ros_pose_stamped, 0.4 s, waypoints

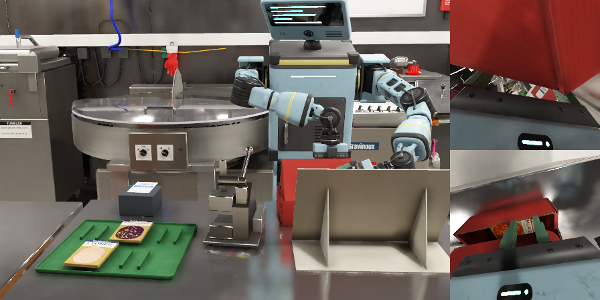R 462 37 957, 12 1 -99, -5 100 0, 33. L 598 52 962, 5 -92 -38, 54 35 -77, 110. Base. Camera 2194 -175 1493, -97 -8 -24, -8 100 -1
right_pose: {position: {x: 0.4622, y: 0.0368, z: 0.9569}, orientation: {x: -0.026, y: 0.998, z: 0.003, w: 0.062}}
right_gripper: {position: 0.0329}
left_pose: {position: {x: 0.5985, y: 0.0520, z: 0.9620}, orientation: {x: 0.222, y: 0.801, z: -0.527, w: 0.178}}
left_gripper: {position: 0.1099}
base: {forward: 0.0000, left: 0.0000, turn_left: 0.000}

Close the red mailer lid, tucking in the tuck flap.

right_pose: {position: {x: 0.4702, y: 0.0362, z: 0.9569}, orientation: {x: -0.030, y: 0.998, z: 0.003, w: 0.062}}
right_gripper: {position: 0.0328}
left_pose: {position: {x: 0.5901, y: 0.0523, z: 0.9576}, orientation: {x: 0.274, y: 0.782, z: -0.518, w: 0.210}}
left_gripper: {position: 0.1097}
base: {forward: 0.0001, left: -0.0001, turn_left: 0.000}
